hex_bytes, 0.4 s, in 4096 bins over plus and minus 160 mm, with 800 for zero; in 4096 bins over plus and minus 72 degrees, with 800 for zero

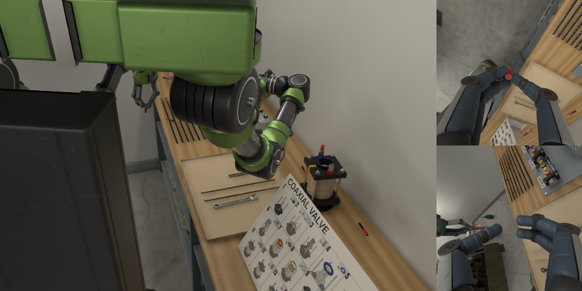R 86 592 1215, -55 62 56, 75 66 2, 20, tips 0 -19 129, 12 18 130, -12 18 131. L -263 627 1226, -7 100 -2, 80 7 60, 1, tips 0 11 145, 12 -11 147, -12 -4 145. Base. Camera 1780, 0 55 83, 100 -1 0

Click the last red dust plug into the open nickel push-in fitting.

800800800800800800D72800800800800800800800800800801804805800800800FFF8008008008008008008008008008598B972B
